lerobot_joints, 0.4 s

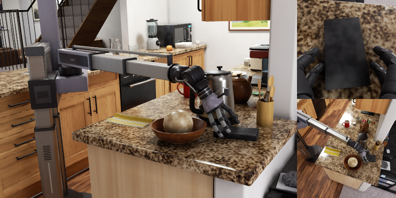R joints 60 280 284 16 -57 63, 696 -988 949, 47 -36 -80, -60 -80 0, 107, tips 18 -61 147, 18 61 147, -18 58 147, -18 -57 147. Torso joints 817. Camera 201 -2191 1405, 15 96 -25, 99 -16 -4
{"j1.pos": 59.5, "j2.pos": 279.9, "j3.pos": 284.3, "j4.pos": 15.8, "j5.pos": -56.7, "j6.pos": 62.7, "grip.pos": 85, "thumb_x.pos": 18.4, "thumb_y.pos": -61.2, "thumb_z.pos": 146.8, "index_x.pos": 18.4, "index_y.pos": 61.4, "index_z.pos": 146.9, "middle_x.pos": -18.4, "middle_y.pos": 58.1, "middle_z.pos": 147.1, "ring_x.pos": -18.4, "ring_y.pos": -56.7, "ring_z.pos": 146.9, "t1.pos": 816.7}

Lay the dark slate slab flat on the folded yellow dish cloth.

{"j1.pos": 59.5, "j2.pos": 281.9, "j3.pos": 286.2, "j4.pos": 16.4, "j5.pos": -57.0, "j6.pos": 61.5, "grip.pos": 85, "thumb_x.pos": 18.4, "thumb_y.pos": -61.4, "thumb_z.pos": 146.8, "index_x.pos": 18.4, "index_y.pos": 61.8, "index_z.pos": 146.8, "middle_x.pos": -18.4, "middle_y.pos": 61.1, "middle_z.pos": 146.6, "ring_x.pos": -18.4, "ring_y.pos": -61.1, "ring_z.pos": 146.7, "t1.pos": 816.7}
